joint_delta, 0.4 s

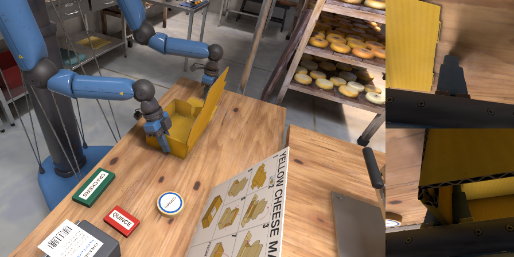R joints -19 2 92 -11 -69 22, 531 -107 28, 46 -4 -88, 4 100 -2, 13. L joints 12 19 73 0 -92 -15, 543 312 21, 0 -1 -100, 5 100 -1, 0. Torso joints 736. Base. Camera 770 -690 643, -20 75 -63, 93 36 13

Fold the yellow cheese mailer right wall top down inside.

R475508478426486526515 L499501499500500501500 T499 B500500500
